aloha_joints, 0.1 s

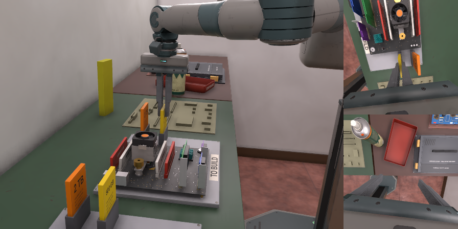R joints 104 59 -86 124 -75 99 -113, 475 -297 271, 0 0 -100, 0 -100 0, 128. L joints 84 72 -88 108 -93 86 -47, 527 472 104, 0 1 -100, 99 14 0, 8. Torso joints 778. Base. Camera 265 1342 411, 25 -91 -33, -96 -27 3
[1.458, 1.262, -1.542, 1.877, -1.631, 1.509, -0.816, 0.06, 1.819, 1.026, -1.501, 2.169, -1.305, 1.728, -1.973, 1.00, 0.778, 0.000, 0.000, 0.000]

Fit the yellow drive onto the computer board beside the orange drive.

[1.456, 1.263, -1.543, 1.876, -1.632, 1.508, -0.817, 0.14, 1.818, 1.026, -1.501, 2.169, -1.305, 1.728, -1.973, 1.00, 0.778, 0.000, 0.000, 0.000]
